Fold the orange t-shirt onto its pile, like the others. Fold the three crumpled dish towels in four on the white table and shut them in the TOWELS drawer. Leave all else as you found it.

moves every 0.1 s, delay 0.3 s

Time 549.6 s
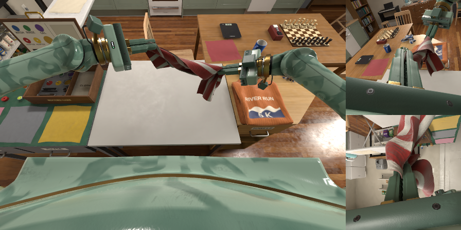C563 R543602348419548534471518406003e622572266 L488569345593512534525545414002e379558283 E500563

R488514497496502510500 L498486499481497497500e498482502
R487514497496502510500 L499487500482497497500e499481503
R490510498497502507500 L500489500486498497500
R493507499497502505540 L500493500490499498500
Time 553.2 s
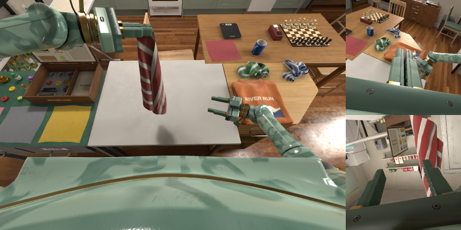C563 R545645339408518536464500407060e596602255 L487560345593521532532501405002e377540286 E500563

hold
hold
hold
hold
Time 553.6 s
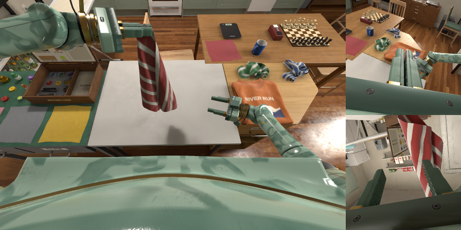C563 R545645339408518536464500407060e596602255 L487560345593521532532501405002e377540286 E500563

hold
hold
hold
hold
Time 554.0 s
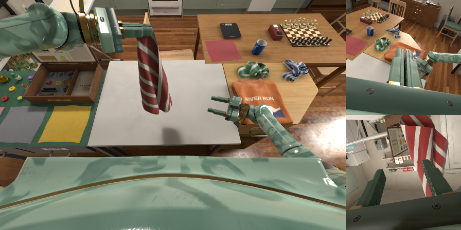C563 R545645339408518536464500407060e596602255 L487560345593521532532501405002e377540286 E500563

hold
hold
hold
hold
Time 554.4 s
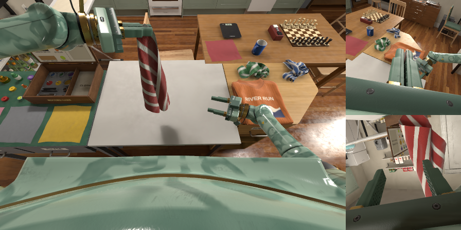C563 R545645339408518536464500407060e596602255 L487560345593521532532501405002e377540286 E500563

hold
hold
hold
hold
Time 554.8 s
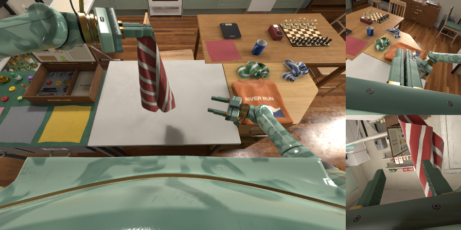C563 R545645339408518536464500407060e596602255 L487560345593521532532501405002e377540286 E500563

hold
hold
hold
hold
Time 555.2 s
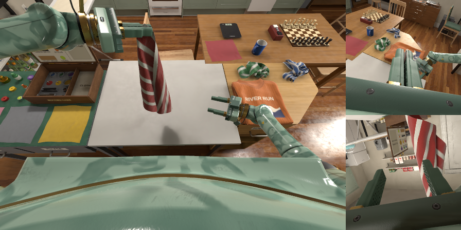C563 R545645339408518536464500407060e596602255 L487560345593521532532501405002e377540286 E500563

hold
hold
hold
hold
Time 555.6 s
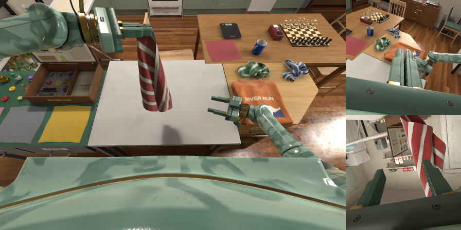C563 R545645339408518536464500407060e596602255 L487560345593521532532501405002e377540286 E500563

hold
hold
hold
hold
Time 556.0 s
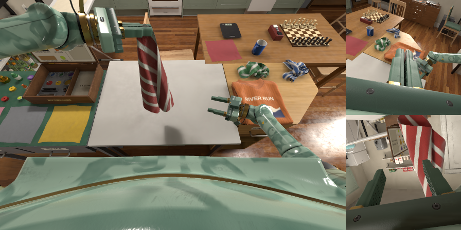C563 R545645339408518536464500407060e596602255 L487560345593521532532501405002e377540286 E500563

hold
hold
hold
R499502503499500497500 L500497506
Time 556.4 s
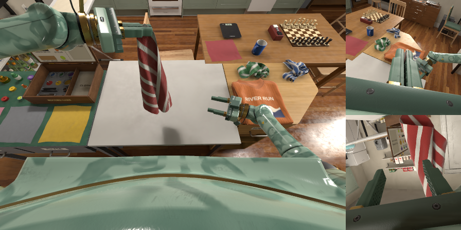C563 R545645339408518536464500407060e596602255 L487560345593521532532501405002e377540286 E500563

R499505507498499493496 L500495513
R498508511496498490500 L500493520
R498510514496497487497 L500491524499500500500e510507511
R497512515495497486500 L500490526
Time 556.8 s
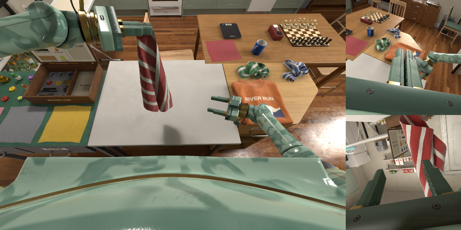C563 R544645340409521535464500407060e596602256 L487559347593521531532501405002e377540287 E500563

R497512515495497486497 L500491526
R497511514495497486500 L500491526
R497510514496498486500 L500490525e514507513
R498508511497498488500 L500492520
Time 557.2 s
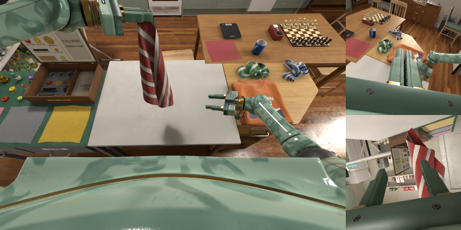C563 R543650345413539530468500405051e597599263 L487556357593521531531500405002e381543291 E500563

R499506507497499492500 L500495514
R500503504 L500496507
R500500501500500499500
hold
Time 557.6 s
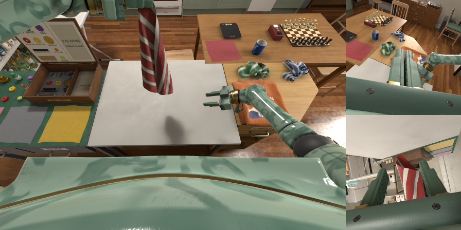C563 R543654351420555524471500404051e595595271 L488553367593521531532500405002e387545296 E500563

L500500499
hold
hold
hold
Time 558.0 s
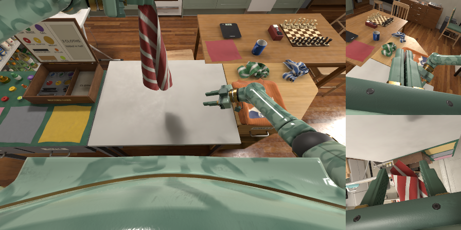C563 R543655352421557524471500404051e595595273 L488552368593521531532500405002e388544297 E500563

L500500500
hold
hold
hold
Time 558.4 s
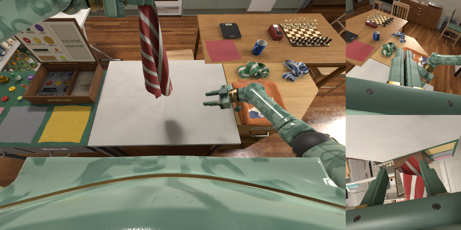C563 R543655351421557524471500404051e595595273 L488552368593521531532500405002e388544297 E500563

hold
hold
hold
hold
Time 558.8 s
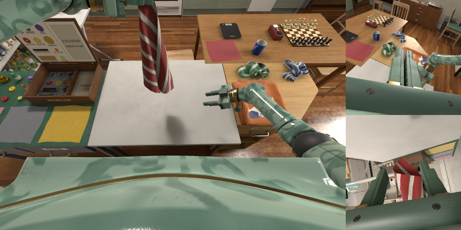C563 R543655351421557524471500404051e595595273 L488552368593521531532500405002e388545297 E500563

hold
Re504502500 L500499499e499501500
R500499500e506504500 Le499503501
Re507506499 Le499504501
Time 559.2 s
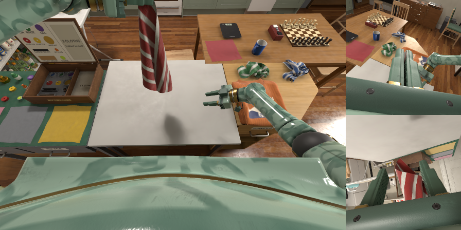C563 R543655351421557524471500404051e595595273 L488552368593521531532500405002e388545297 E500563

Re507507498 Le499504501
R500499499e509509498 Le499504501
Re510510498 L500498499e499505501
R500498500e510512499 Le499506502
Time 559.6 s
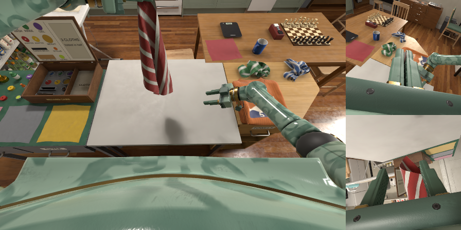C563 R542652351421557524471500404051e597593272 L488549368593521531532500405002e388543297 E500563

Re510512499 Le499507502
Re511513499 Le499508502
Re512513500 Le499509502
Re511514500 L500499499500500499500e499509502
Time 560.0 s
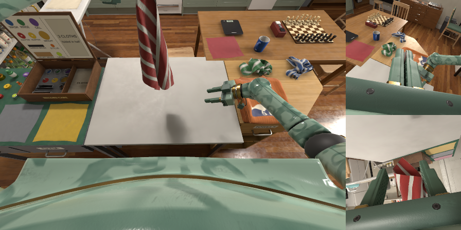C563 R542645350422557524471500404051e601591271 L488543367593521531532500405002e388538297 E500563

Re511513501 Le499509502
Re511513501 Le500509502
Re510513502 Le500509503
R500499500e509513502 Le500509503
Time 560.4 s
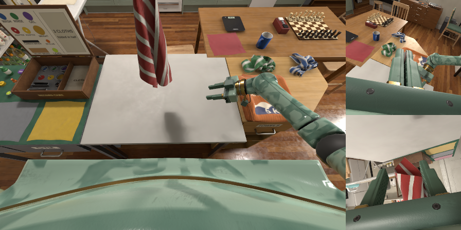C563 R542637349422557524471500404051e606588269 L488534366593521531532500405002e387533296 E500563

Re509513502 Le500510503
Re509513502 Le500510503
Re509513503 Le501510503
Re509513503 Le501510503
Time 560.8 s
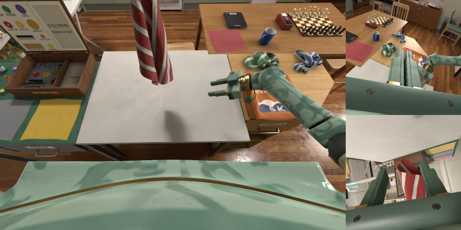C563 R542628348422557524471500404051e610585268 L488525364593521531532500405002e387528296 E500563

Re509513503 Le501510503
Re508513504 L500499499e501510503
Re508513504 Le501511503
Re508512504 Le501511503
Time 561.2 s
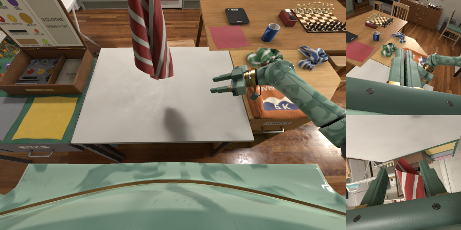C563 R542618345422557524471500404051e614581266 L488516362593521531532500405002e387523295 E500563

Re506510504 Le501509503
R500500499500499500500e504508503 Le501507502
Re503507502 Le501505502
Re503506502 Le500505501
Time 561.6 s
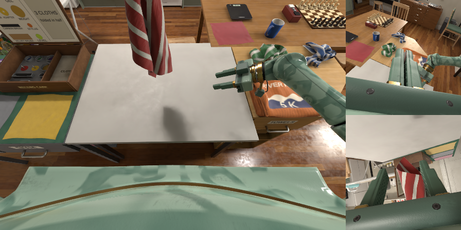C563 R542609343422557524471500404051e618577265 L488507359593521531532500405002e388519293 E500563

hold
L500501500
Re501502500 Le500502500
hold
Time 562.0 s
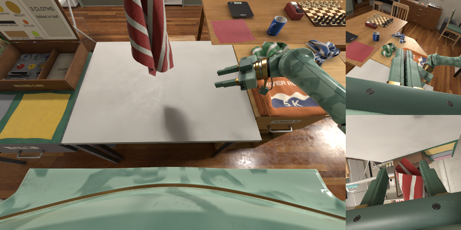C563 R542605341422558523471500404051e619575265 L488502358593521531532500405002e388517293 E500563

hold
hold
hold
hold
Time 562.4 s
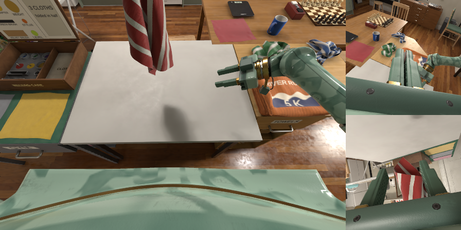C563 R542604341422558523472500404051e620575265 L488502358593521531532500405002e388516293 E500563

hold
hold
hold
hold
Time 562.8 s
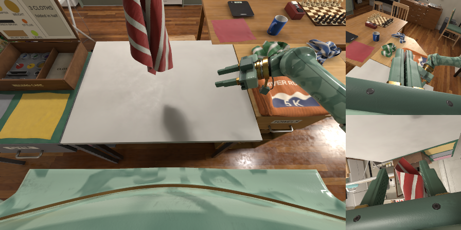C563 R542604341422557523472500404051e620575265 L488502358593521531532500405002e388516293 E500563

E500487
E500463
E500439
E500431
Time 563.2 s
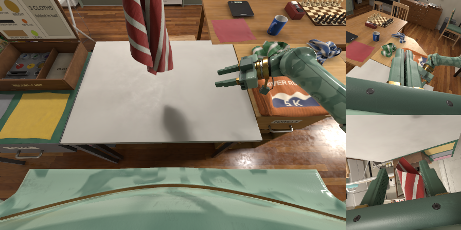C563 R542604341422557523472500404051e620575265 L488502358593521531532500405002e388516293 E500563

E500447
hold
hold
hold
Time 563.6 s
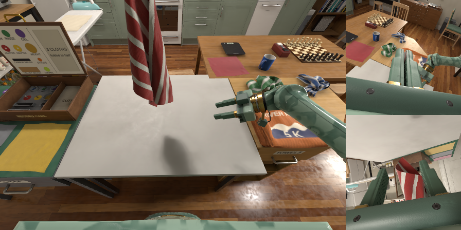C550 R542608338422557523472500404051e620579262 L487505354593521531532500405002e388520289 E500550

hold
hold
hold
hold
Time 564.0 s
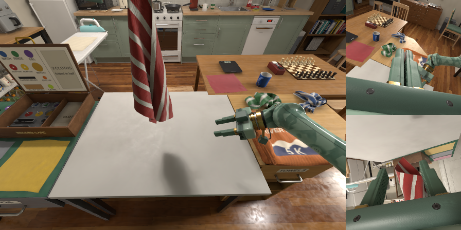C546 R542609337422557523472500404051e620580261 L487507353593521531532500405002e388521288 E500546

hold
hold
hold
R493496499501500502500
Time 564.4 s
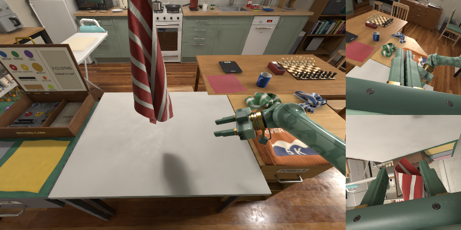C546 R542609337422557523472500404051e620580261 L487507353593521531532500405002e388521288 E500546

R486492497501499504497
R478488495501498506500
R472486495502498507500
R470485495502498508500
R470484494502498508500
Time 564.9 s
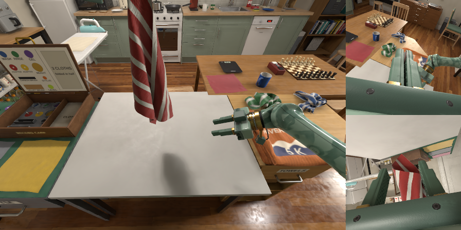C546 R538607336419554523473500404048e619581261 L487507353593521531532500405002e388521288 E500546

R470484494502497508500
R471484494502497508497
R470484494502498508500
R471485494502498508500
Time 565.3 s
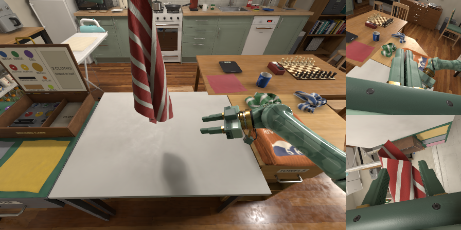C546 R526601334413544522476500403048e615585263 L487507353593521531532500405002e388521288 E500546

R478488495501498506500
R485491497501499504500
R492495498 L500499499
R497498499501500501500
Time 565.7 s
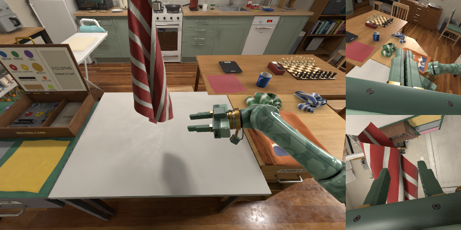C546 R514595332408534519479500402045e609589266 L487507353593521531532500405002e388521288 E500546

hold
hold
hold
hold
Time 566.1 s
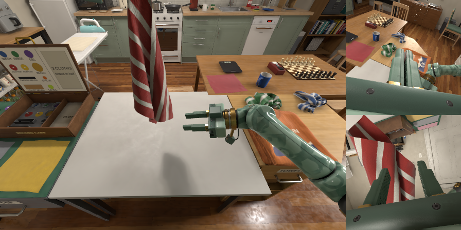C546 R510593332407531519480500402045e607590267 L487507353593521531532500405002e388521288 E500546

hold
hold
hold
L500500499
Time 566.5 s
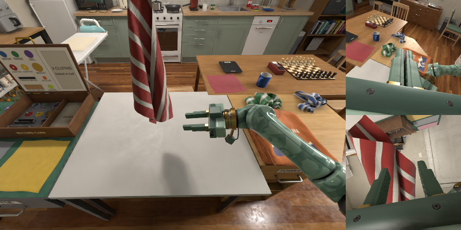C546 R511593332407531519480500402045e607591267 L487507353593521531532500405002e388521288 E500546

R501500499500499500500 L499500496500502500500
R502499499 L498500491500505500500
R503499499500499500500 L497500487500508500500
R504499499500498500500 L497501484500510500500
R505499499500498499500 L497501483500511500500
R505499499500498499500 L497501483499511500500
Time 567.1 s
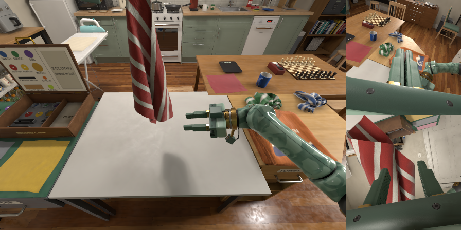C546 R511593331407531519481500402045e607590267 L487507351594521527528500404002e388522288 E500546

R504499498500498499500 L497501483499511500500
R504499499500498500500 L497501483500511500500e502510504
R504499499499498500500 L497501482500511500500e505516508
R504499499499498500500 L497502482500512500500e507520510
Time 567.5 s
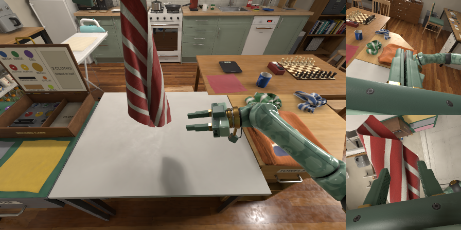C546 R513593331407532516484500401045e608589267 L485507344597521512513500401002e387525289 E500546

R504499499500498499500 L497502483500512500500e509521510
R504499499500498499500 L498501483499511500500e512521512
R504498498500498500500 L498500482500511500500e514522512
R504500498500498500500 L497502482500511501500e517524513
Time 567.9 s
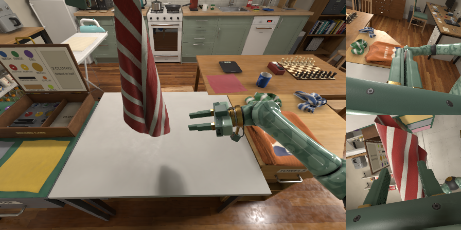C546 R515592331406532513486500401045e609588267 L483508337598521497497500400002e388531291 E500546

R504499499500498500500 L497501483500511501500e520523513
R504499499500498499500 L498501484499511500500e522523513
R504499499500498499500 L499501488500508500500e517517509
R504499499500498499500 L500501493e509508505
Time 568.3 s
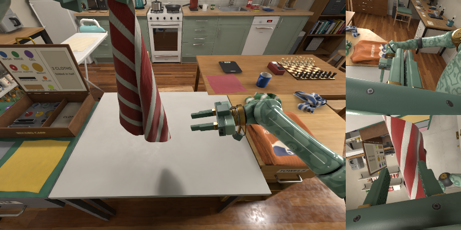C546 R516592330406533510489500401045e609588267 L482508330596521482481500402002e394541295 E500546

R503499499500498500500
R501499499
hold
hold
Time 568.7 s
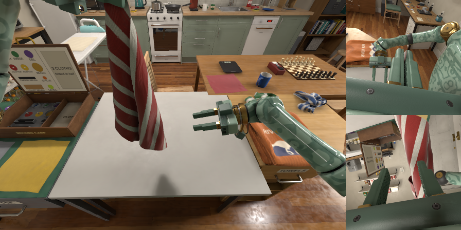C546 R518592330406534507492500400045e610587268 L481509326594521473473500404002e400548299 E500546

hold
hold
hold
hold
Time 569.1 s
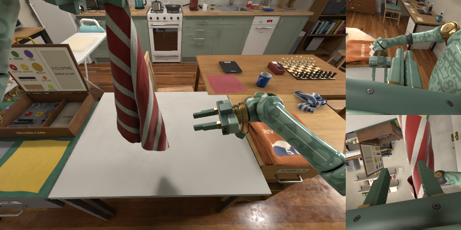C546 R518592330406534507493500400045e610587268 L481509326594521473473500404002e400548299 E500546

hold
hold
hold
hold
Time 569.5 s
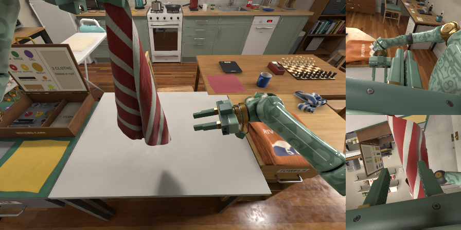C546 R518592330406534507493500400045e610587268 L481509326594521474473500404002e400548299 E500546

hold
hold
hold
hold
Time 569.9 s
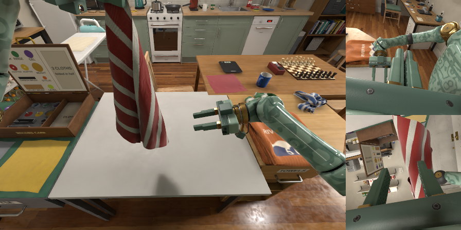C546 R518592330406534507493500400045e610587268 L481509326594521474473500404002e400548299 E500546

hold
hold
hold
hold
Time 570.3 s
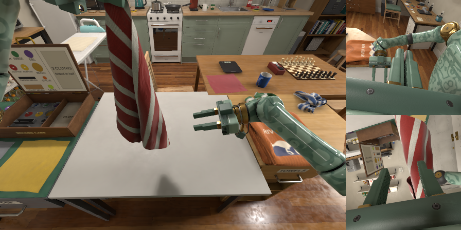C546 R518592330406534507493500400045e610587268 L481509326594521474473500404002e400548299 E500546

hold
hold
hold
hold
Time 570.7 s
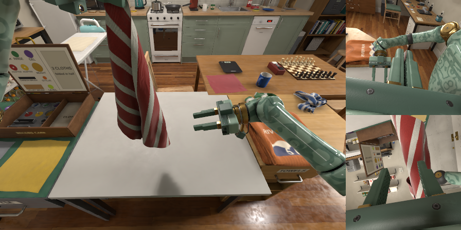C546 R518592330406534507493500400045e610587268 L481509326594521474473500404002e400548299 E500546

hold
hold
hold
hold
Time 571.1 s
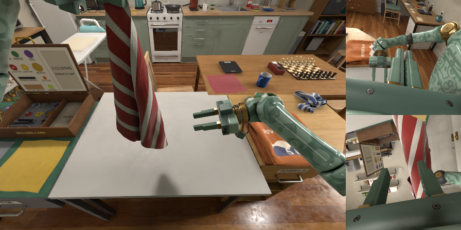C546 R518592330406534507493500400045e610587268 L481509326594521474473500404002e400548299 E500546

hold
hold
hold
hold
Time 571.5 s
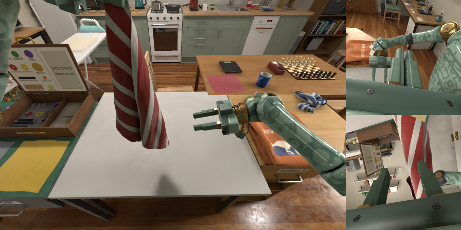C546 R518592330406534507493500400045e610587268 L481509326594521474473500404002e400548299 E500546

hold
hold
hold
hold
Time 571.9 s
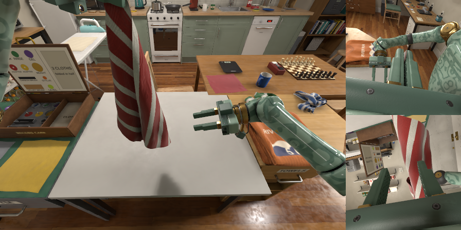C546 R518592330406534507493500400045e610587268 L481509326594521474473500404002e400548299 E500546

hold
hold
hold
hold
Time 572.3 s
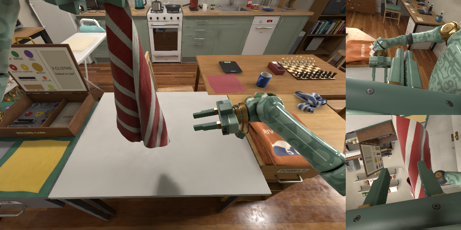C546 R518592330406534507493500400045e610587268 L481509326594521474473500404002e400548299 E500546

hold
hold
hold
hold
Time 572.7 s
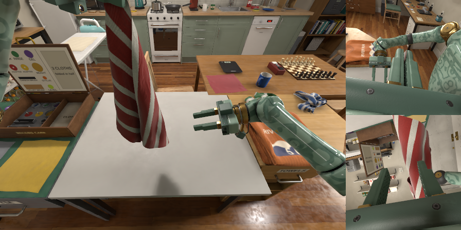C546 R518592330406534507493500400045e610587268 L481509326594521474473500404002e400548299 E500546

hold
hold
hold
hold
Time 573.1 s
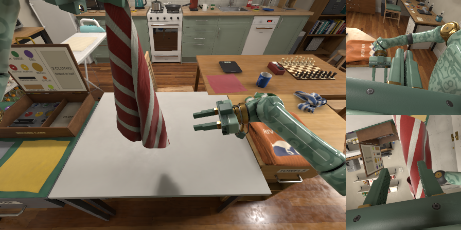C546 R518592330406534507493500400045e610587268 L481509326594521474473500404002e400548299 E500546

hold
R496496502500499501500
R492492504500498502500
R488487507500496503500
R486484509500495504497
